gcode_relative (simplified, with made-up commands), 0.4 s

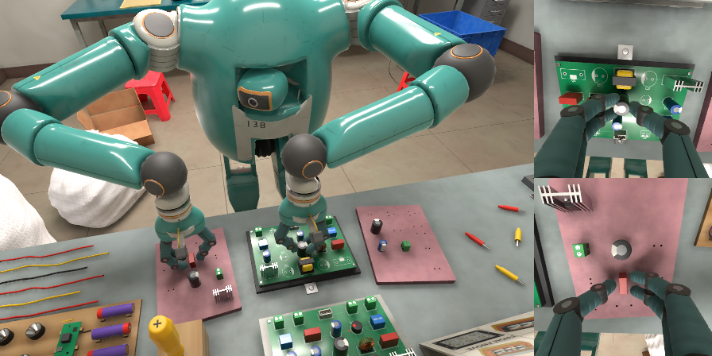R 402 -235 35, -1 -2 -100, 11 -99 2, 19, tips 0 -18 145, 12 18 146, -12 17 147. L 433 -4 50, 0 2 -100, 0 -100 -2, 11, tips 0 15 145, 12 -12 146, -12 -14 147. Base. Camera 808 -127 594, -73 11 -67, 19 98 -4

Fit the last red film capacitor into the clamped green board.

T1 G91 G1 X0.0 Y0.0 Z0.0 A0.0 B0.0 C0.0 S5.1
T1 M100 (thumb) 0.0 6.8 0.1
T1 M100 (index) 0.0 -8.2 0.1
T1 M100 (middle) 0.0 -8.3 0.0
T2 G91 G1 X0.5 Y0.7 Z-11.2 A0.0 B0.0 C0.0 S0.0
